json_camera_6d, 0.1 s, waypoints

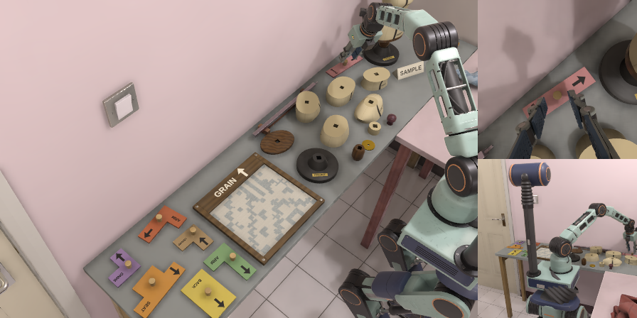R 421 -394 1876, -15 30 94, 94 -27 23, 42. Base. Camera 1284, 0 -62 -78
{"arm": {"position": [0.421, -0.394, 1.876], "rotation": [-0.319, -0.916, 0.242, 0.936, -0.266, 0.230], "gripper": 0.042}, "base": [0.000, 0.000, 0.000]}

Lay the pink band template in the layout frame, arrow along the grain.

{"arm": {"position": [0.419, -0.389, 1.886], "rotation": [-0.327, -0.913, 0.243, 0.934, -0.272, 0.233], "gripper": 0.042}, "base": [0.000, 0.000, 0.000]}
